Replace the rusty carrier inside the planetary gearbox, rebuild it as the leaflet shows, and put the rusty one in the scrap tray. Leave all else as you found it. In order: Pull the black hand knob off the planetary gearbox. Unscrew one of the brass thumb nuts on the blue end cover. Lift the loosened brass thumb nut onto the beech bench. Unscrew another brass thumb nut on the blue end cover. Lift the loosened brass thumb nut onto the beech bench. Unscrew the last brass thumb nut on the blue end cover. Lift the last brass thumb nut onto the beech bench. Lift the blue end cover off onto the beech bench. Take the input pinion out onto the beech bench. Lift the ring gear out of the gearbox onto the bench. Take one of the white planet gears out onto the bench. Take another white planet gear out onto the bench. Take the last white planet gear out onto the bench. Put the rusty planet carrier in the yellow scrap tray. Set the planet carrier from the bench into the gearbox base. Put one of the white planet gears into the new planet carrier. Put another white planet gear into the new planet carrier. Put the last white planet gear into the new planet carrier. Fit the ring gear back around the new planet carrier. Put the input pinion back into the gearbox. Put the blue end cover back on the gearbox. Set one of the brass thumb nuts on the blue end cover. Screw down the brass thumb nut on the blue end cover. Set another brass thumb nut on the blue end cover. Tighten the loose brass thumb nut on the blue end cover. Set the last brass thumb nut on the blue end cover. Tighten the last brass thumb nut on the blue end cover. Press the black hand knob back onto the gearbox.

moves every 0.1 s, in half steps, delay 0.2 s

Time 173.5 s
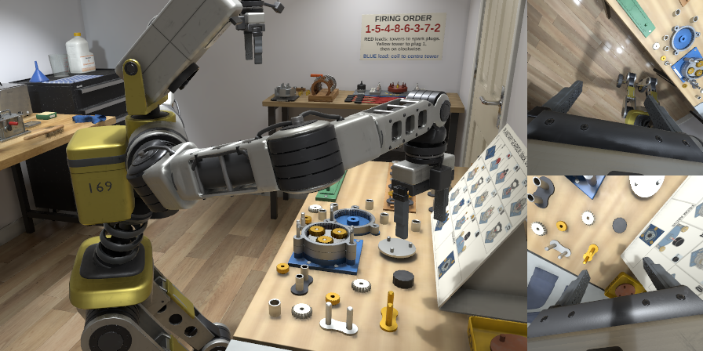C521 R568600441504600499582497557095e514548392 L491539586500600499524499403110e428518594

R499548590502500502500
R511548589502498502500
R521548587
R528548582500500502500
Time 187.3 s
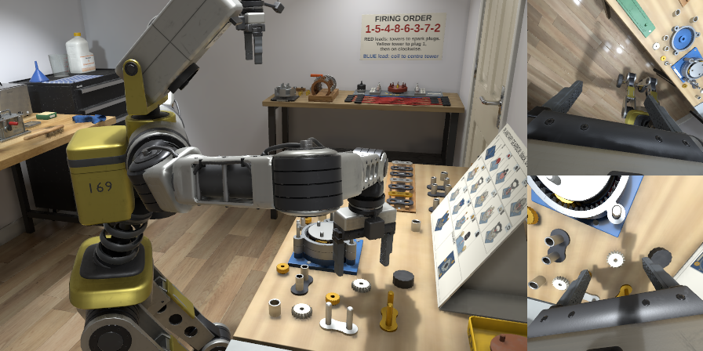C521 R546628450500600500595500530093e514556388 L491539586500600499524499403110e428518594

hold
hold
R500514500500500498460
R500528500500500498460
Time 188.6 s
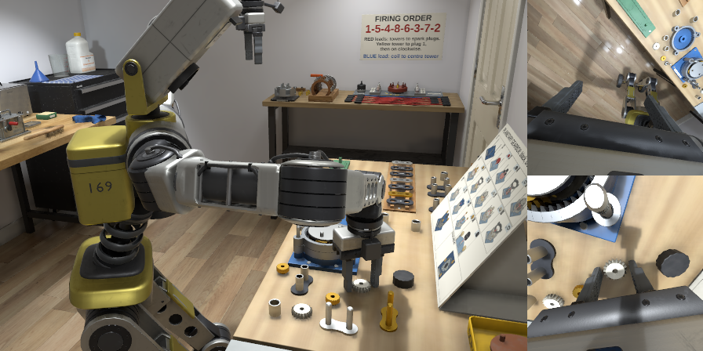C521 R546638450500600500597500524048e515559389 L491539586500600499524499403110e428518594

hold
R500500500500500500494
hold
R500494500
R500484500
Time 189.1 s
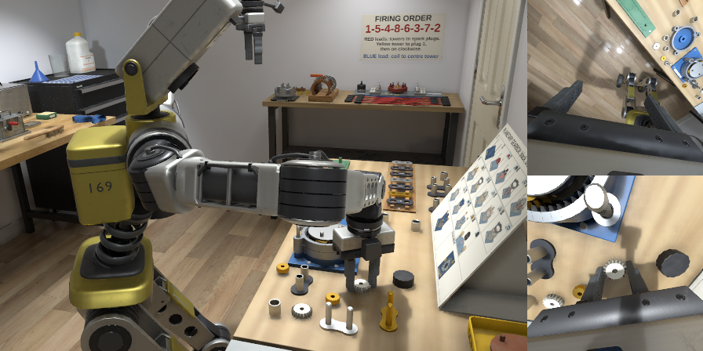C521 R546638450500600500597500524038e515559389 L491539586500600499524499403110e428518594

R500470500
R500456502
R498440506
R497424510
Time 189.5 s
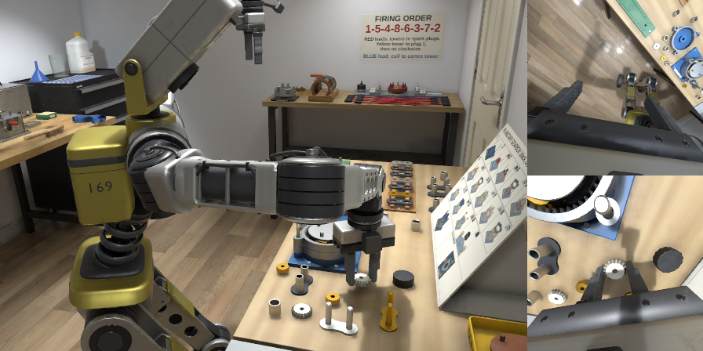C521 R546633450500600500597500524038e514558388 L491539586500600499524499403110e428518594

R495418518e497462508
R494420531
R493432541500502500500
R490450549
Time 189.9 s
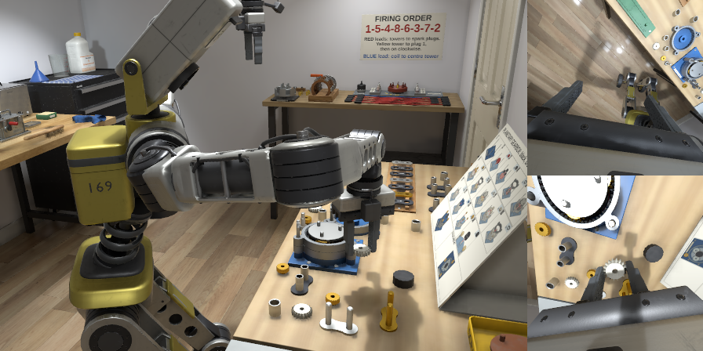C521 R545616453501600500597499523038e513552389 L491539586500600499524499403110e428518594

R487470561
R486486575
R486502581e527484568
R484514579e525490568
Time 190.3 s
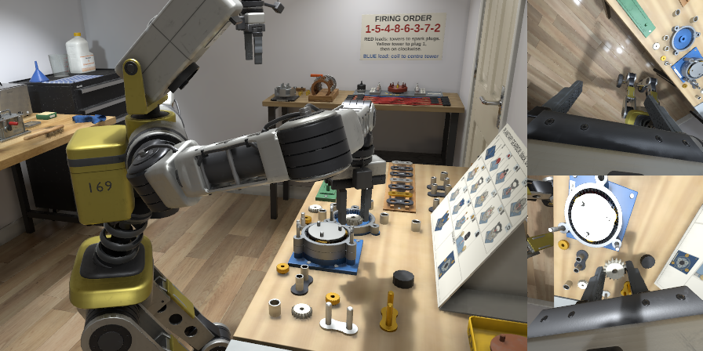C521 R543607463501600500597499523038e516546397 L491539586500600500524499403110e428518594

R487524567e521498559
R490534549
R494536529
R497530512
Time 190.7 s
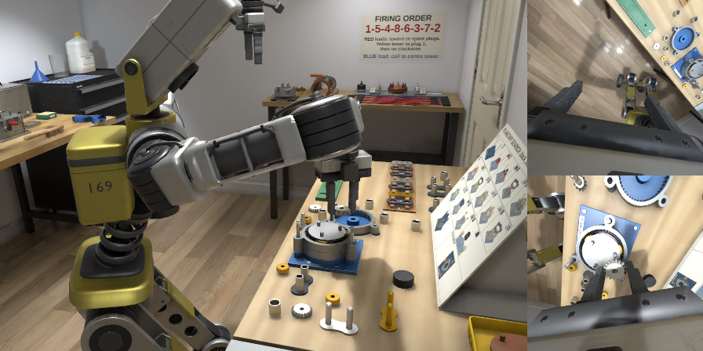C521 R540611481500600500597500523038e522544411 L491539586500600499524499403110e428518594

R500520502
R500508500500500502500
hold
R500500500500500500500
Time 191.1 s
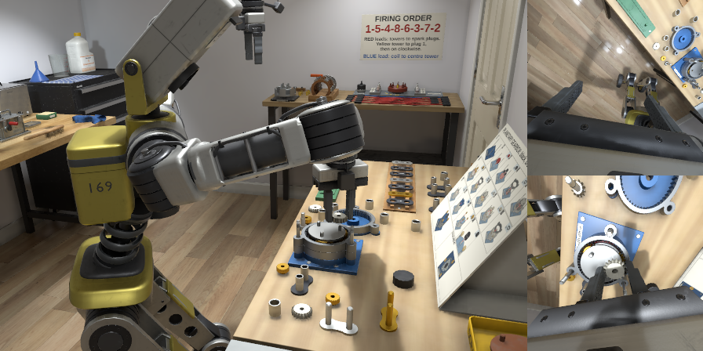C521 R539616484500600500597500523038e524546415 L491539586500600499524499403110e428518594

hold
R500504500
R502510502
R502514502
R502512500
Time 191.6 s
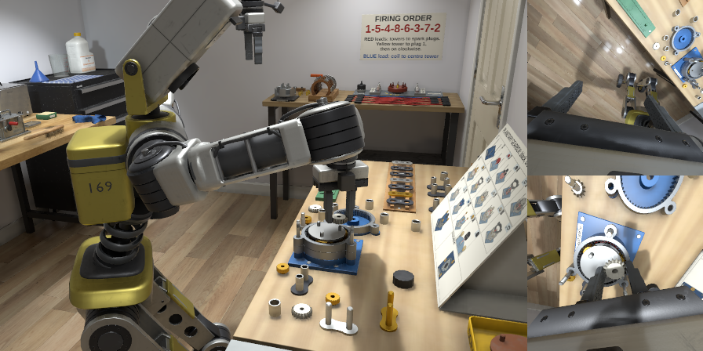C521 R539617484500600500597500522038e524547415 L491539586500600499524499403110e428518594

R502510500500500498500
R502512500
R500518500
R500522500
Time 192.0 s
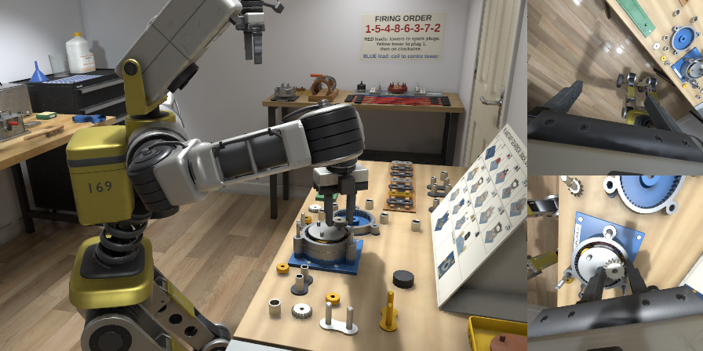C521 R540619484500600500597500522038e524548416 L491539586500600499524499403110e428518594

R502522498
hold
hold
R502516496
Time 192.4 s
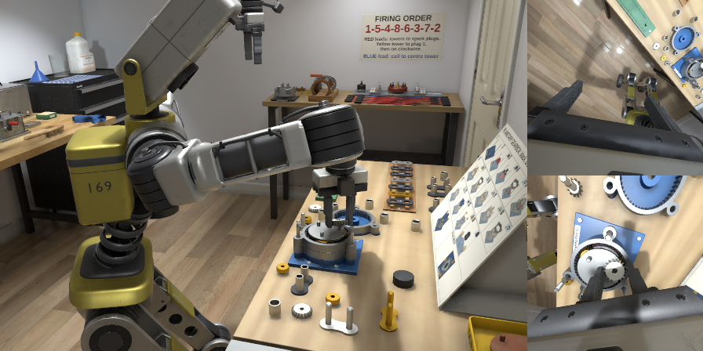C521 R540620485501600500597499523038e525548416 L491539586500600499524499403110e428518594

hold
R502512496
R502506496
R502498496
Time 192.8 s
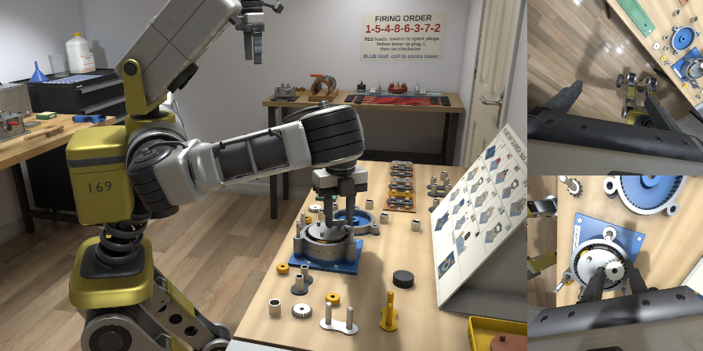C521 R540620485501600500597499523038e525548416 L491539586500600499524499403110e428518594

R502490496
R500484498
R500480500
R500484502
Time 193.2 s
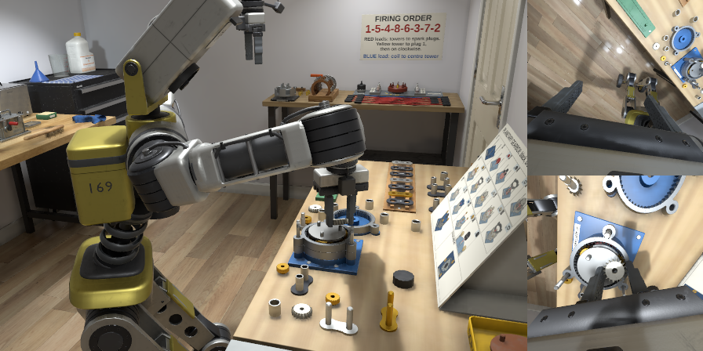C521 R540619484501600500597499522038e525548416 L492539586500600499524499403110e428518594

hold
hold
hold
R500508498500496502500
R500514496500494502500
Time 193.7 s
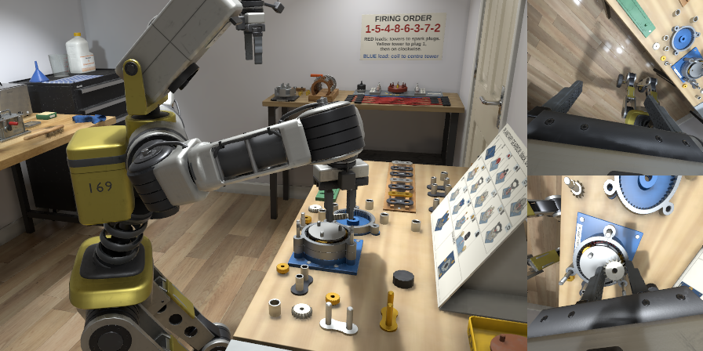C521 R540616484501600500597499523038e524547415 L491539586500600499524499403110e428518594

R500514496
R500512498500498500500
R500512500
R500512500
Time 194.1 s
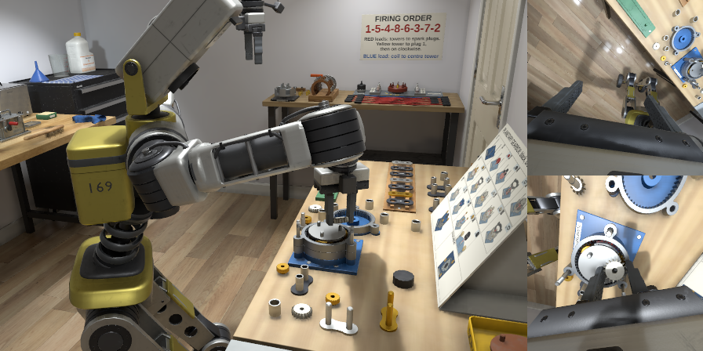C521 R540618484500600500597500525038e524548415 L491539586500600499524499403110e428518594

R500510502
R500512500
hold
hold
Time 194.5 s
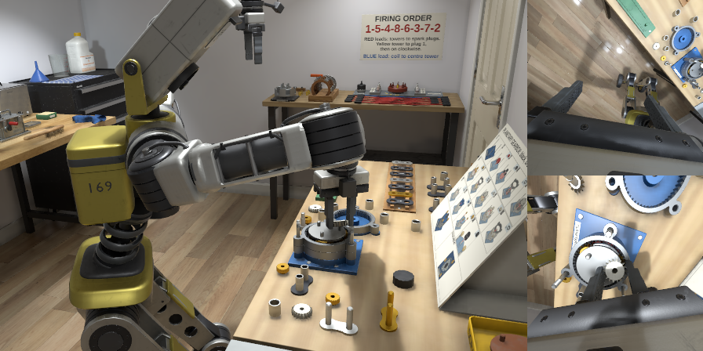C521 R540620484500600500597500526038e525549415 L491539586500600499524499403110e428518594

R500506500
R500500500
R500494500
R500486502
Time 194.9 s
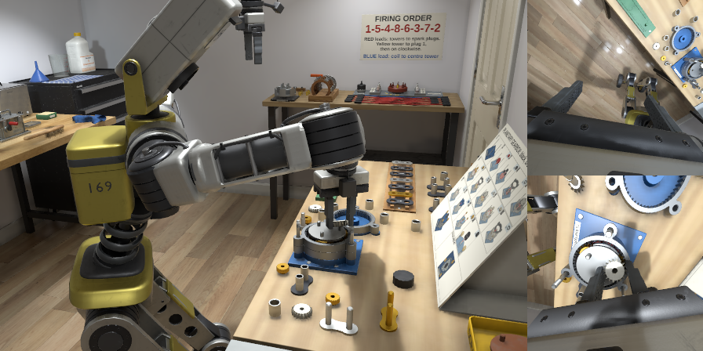C521 R540620484500600500597500526038e525549415 L491539586500600499524499403110e428518594

R500482502
R500484500
R500490498
hold
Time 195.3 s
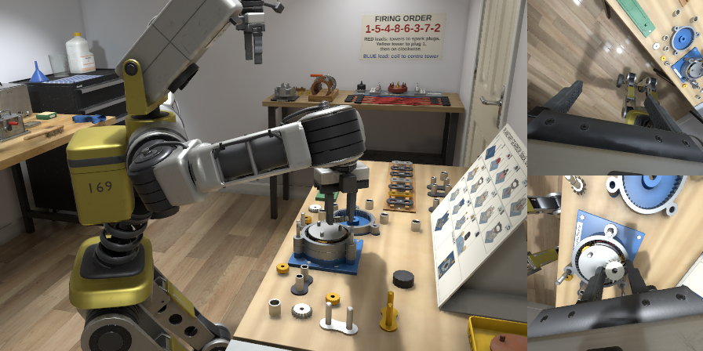C521 R540618484500600500597500526038e524548415 L491539586500600499524499403110e428518594

hold
hold
R500484500
R502468496
R503458486e489478485
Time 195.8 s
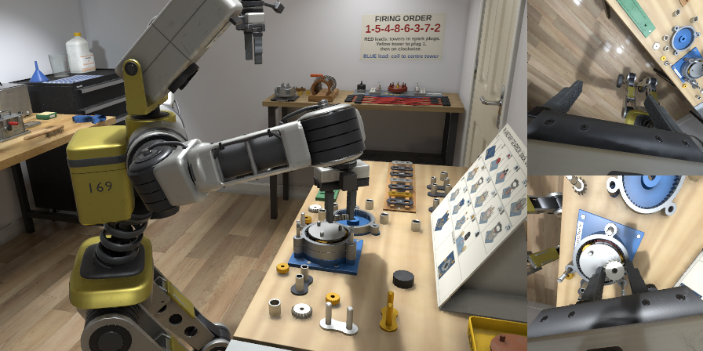C521 R540616484500600500597500526038e524548415 L491539586500600499524499403110e428518594

R504458472e484478473
R509468455
R511484441
R514500427
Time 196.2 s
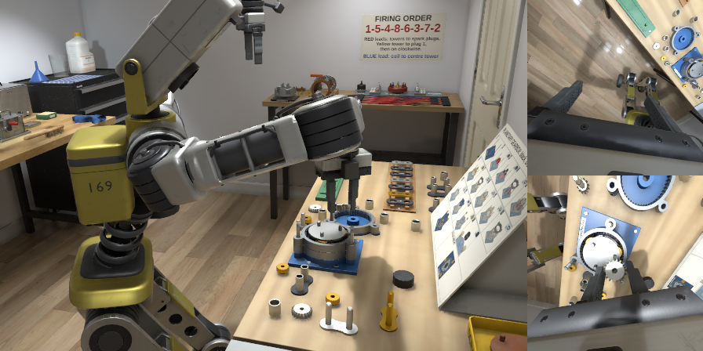C521 R540609482500600500597500526038e522544411 L491539586500600499524499403110e428518594

R516514417
R514528423
R511540435
R510552449e483520463
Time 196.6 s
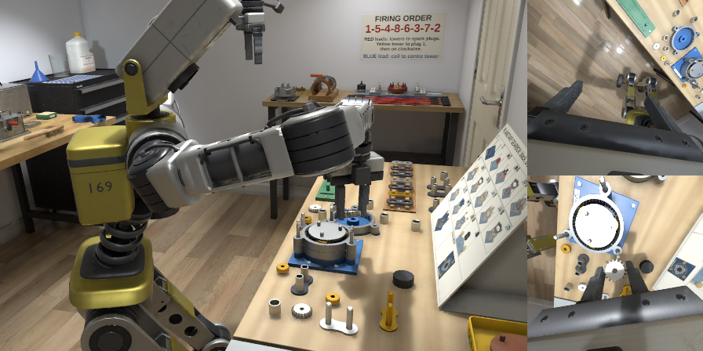C521 R543607465500600500597500526038e517546398 L491539586500600499524499403110e428518594

R507564459
R506574469
R504578480
R503568490
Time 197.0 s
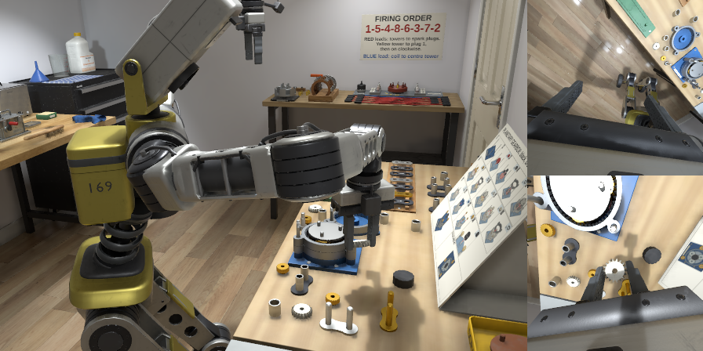C521 R545618453500600500597500526038e513552389 L491539586500600499524499403110e428518594

R502554496
R500540498
R500526500
R500516500
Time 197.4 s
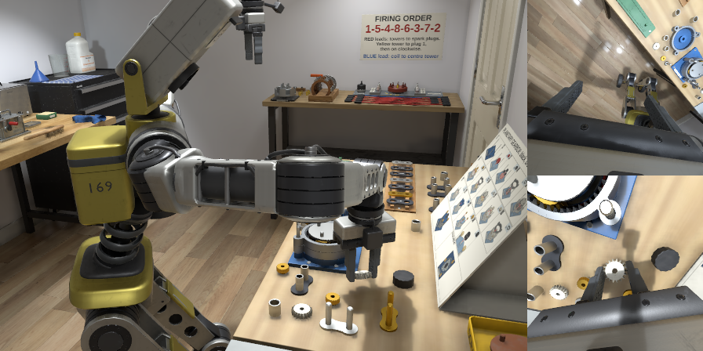C521 R546632450500600500597500526038e514558388 L491539586500600499524499403110e428518594

R500512500
hold
hold
R498508500
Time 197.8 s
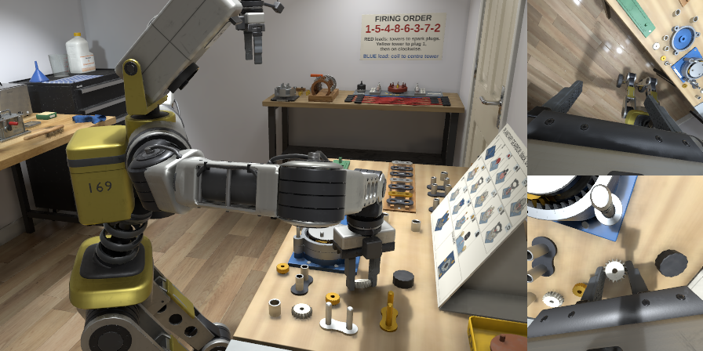C521 R546637450500600500597500526038e515560389 L491539586500600499524499403110e428518594

hold
R498506500500500500510
hold
hold
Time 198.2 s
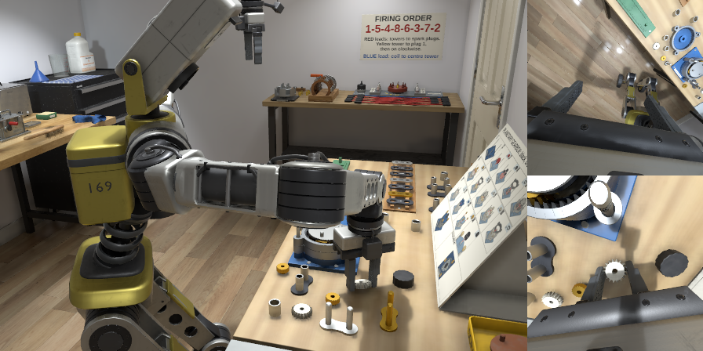C521 R546637450500600500597500526038e515560389 L491539586500600499524499403110e428518594

hold
hold
hold
hold
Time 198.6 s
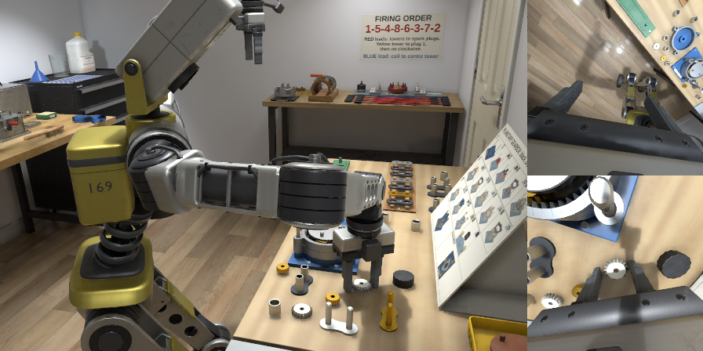C521 R546638450500600500597500526048e515560389 L491539586500600499524499403110e428518594

R500498500
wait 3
R500500500500500500494
hold
R500500500500500500494
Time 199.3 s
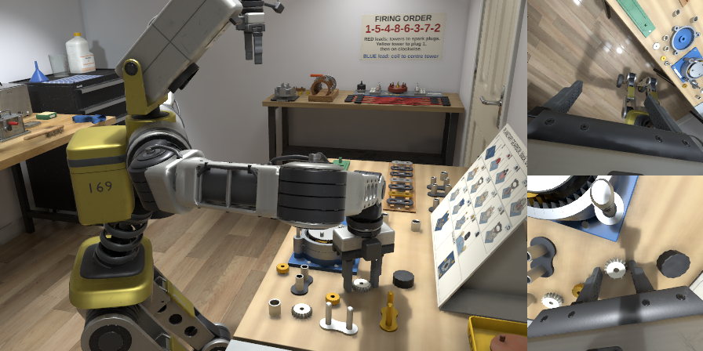C521 R546638450500600500597500526048e515560389 L491539586500600499524499403110e428518594

hold
R500500500500500500494
hold
R500494500
R500484500
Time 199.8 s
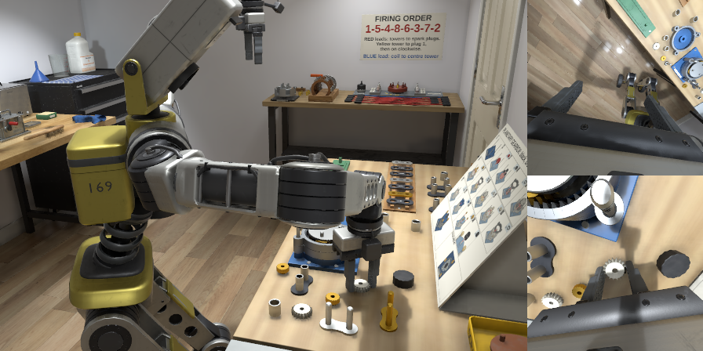C521 R546638450500600500597500526038e515560389 L491539586500600499524499403110e428518594

R500470502
R500456502e494480496
R498438506e494470500
R497422510e494468502
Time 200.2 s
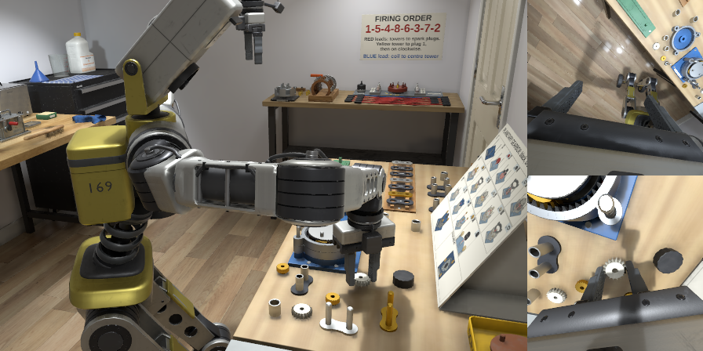C521 R546633450500600500597500526038e514559388 L491539586500600499524499403110e428518594

R496416520500498500500e497466508
R494420531
R493434539
R491454545500498502500
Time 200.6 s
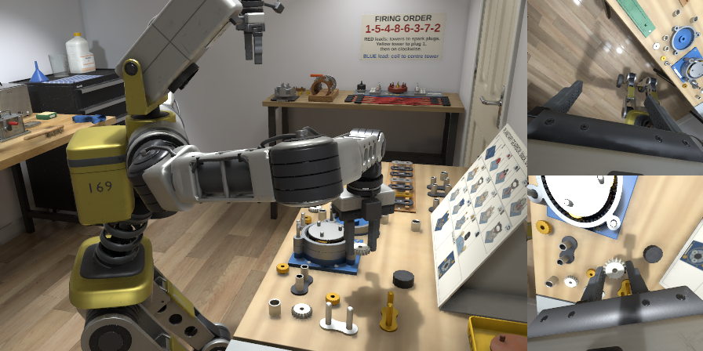C521 R545616453501600500596499526038e513552389 L491539586500600499524499403110e428518594

R490472555
R489486567500498500500
R486500573
R484514575500498500500e525488564
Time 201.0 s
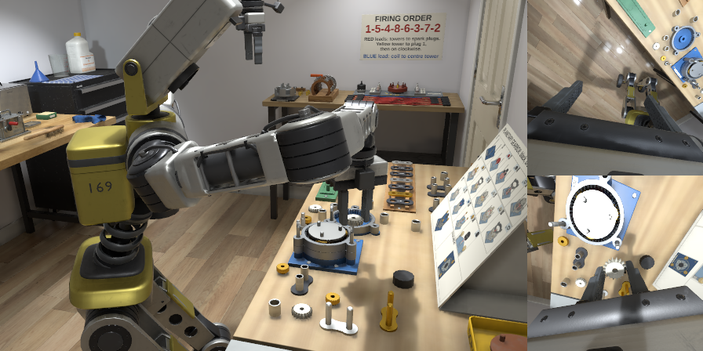C521 R543607464500600500596500527038e516546396 L491539586500600500524499403110e428518594

R487526567
R492534549
R496536528
R497532512
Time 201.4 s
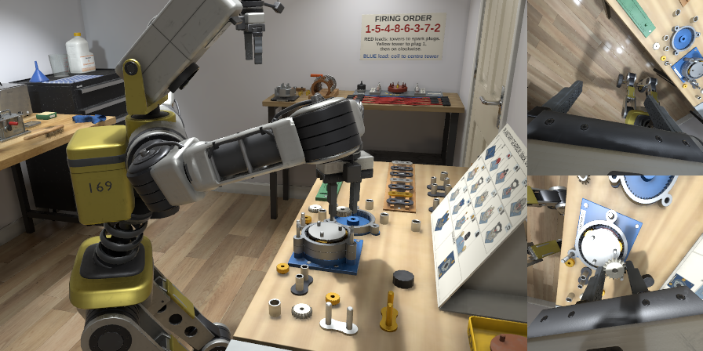C521 R540611480500600500596500529038e522544410 L491539586500600499524499403110e428518594

R498520504
R500508500
hold
hold
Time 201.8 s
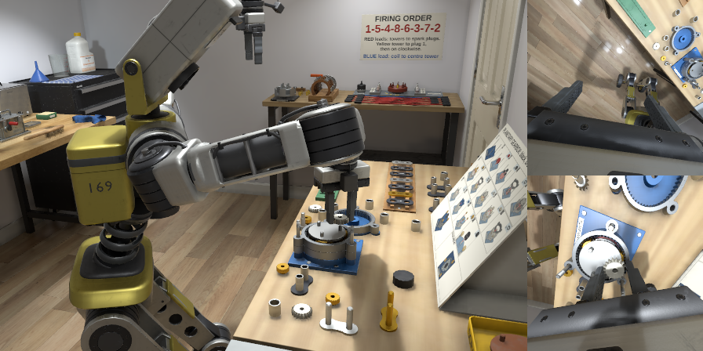C521 R540616482500600500596500529038e524547413 L491539586500600499524499403110e428518594

R500500500
R500504500500498500500
R502512500
R502514498500498498500
R500512498
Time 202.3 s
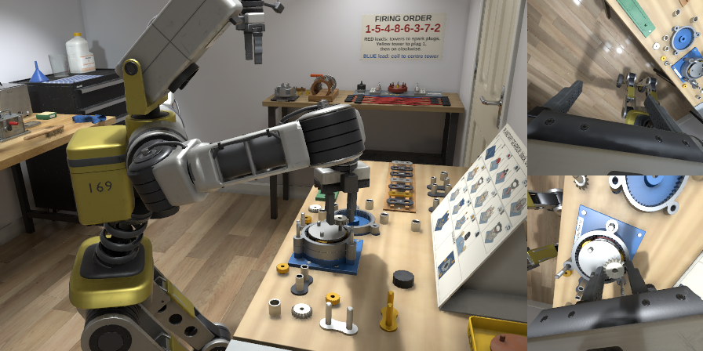C521 R540617482500600500596500529038e524547413 L491539586500600499524499403110e428518594

R500510500
R500510500
R500514500
R500512500
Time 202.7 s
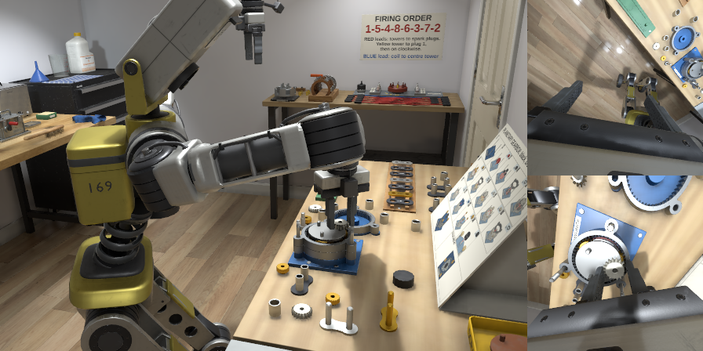C521 R540620482501600500595499530038e524548413 L491539586500600499524499403110e428518594

R500508500
hold
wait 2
R500500502500502500500
R500500504
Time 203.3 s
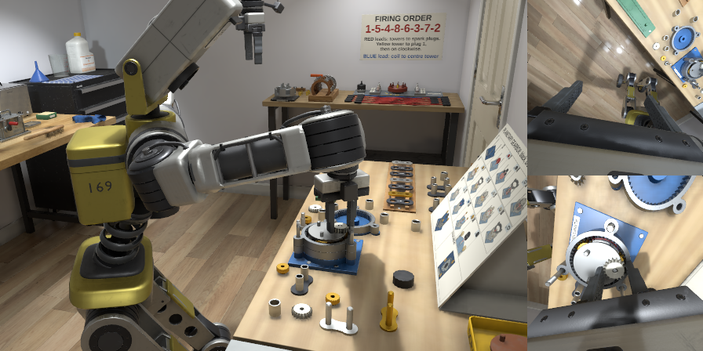C521 R540621482501600500595499530038e525550414 L491539586500600499524499403110e428518594

R500500506500502500500
R498500506500504500500
R498500506500504500500
R498500506500504500500
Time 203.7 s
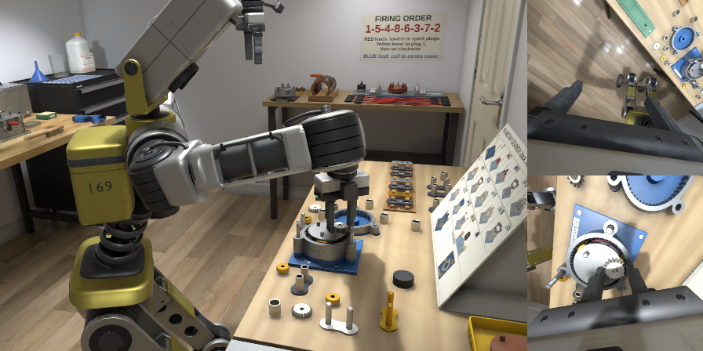C521 R540621483500600500596500528038e525550414 L491539586500600499524499403110e428518594

R498500506
hold
hold
hold
